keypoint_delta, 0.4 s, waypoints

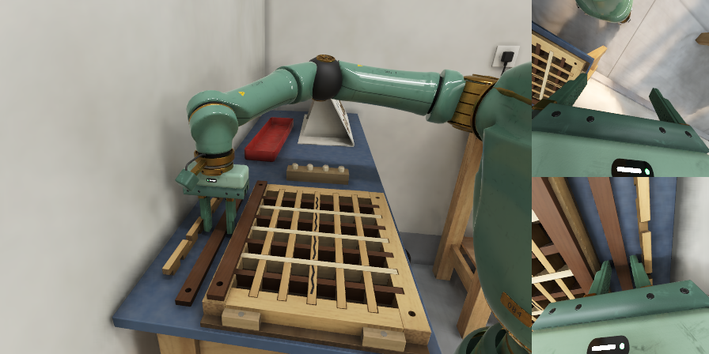R -90 347 530, 0 100 0, -99 0 17, 34. L 263 140 165, 0 100 0, 18 0 -98, 110. Base. Camera 361, 0 42 91, 100 0 0

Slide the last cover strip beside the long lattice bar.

R535444486500500500500500500 L500500500501500500501500500 B500500500
